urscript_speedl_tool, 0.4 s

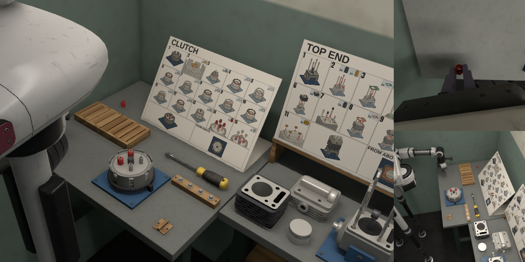R -382 789 998, 0 100 1, 92 0 -39, 16. Base. Camera 1643, 4 59 80, 100 -6 0

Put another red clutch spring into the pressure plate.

speedl(in_tool([-0.027, 0.223, -0.076, 0.00, -0.02, 0.00]), a=5)
rq_move(254)
set_base([0.000, 0.000, 0.000])
